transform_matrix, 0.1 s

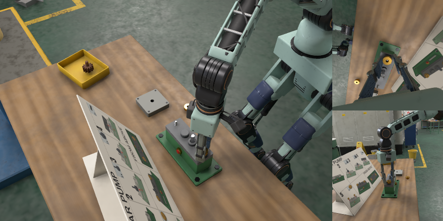R 613 205 105, 0 -1 -100, 76 65 -1, 38. Camera 926 619 840, -29 -60 -75, -89 45 -1
matrix: -0.651 0.759 -0.002 0.613 0.759 0.651 -0.012 0.205 -0.007 -0.009 -1.000 0.105; gripper: 0.038

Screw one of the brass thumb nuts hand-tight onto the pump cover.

matrix: -0.931 0.365 0.004 0.612 0.365 0.931 -0.012 0.205 -0.008 -0.010 -1.000 0.105
